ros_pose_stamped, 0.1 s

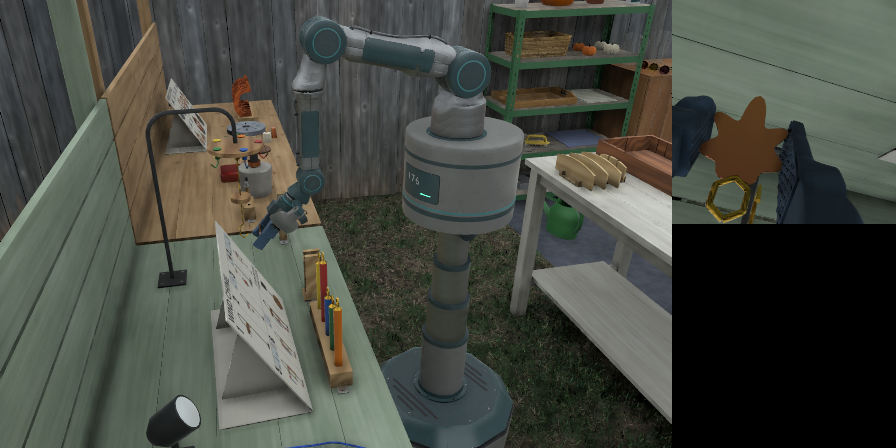R 589 -207 889, 59 -24 -77, 38 93 0, 50. Base. Camera 1190 1118 1676, -49 -75 -45, -83 56 -2
pose: {position: {x: 0.5894, y: -0.2067, z: 0.8892}, orientation: {x: 0.181, y: 0.923, z: -0.064, w: 0.334}}
gripper: {position: 0.0504}
base: {forward: 0.0000, left: 0.0000, turn_left: 0.000}

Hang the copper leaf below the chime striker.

pose: {position: {x: 0.6113, y: -0.2001, z: 0.8875}, orientation: {x: 0.181, y: 0.923, z: -0.065, w: 0.334}}
gripper: {position: 0.0445}
base: {forward: 0.0001, left: -0.0003, turn_left: 0.000}
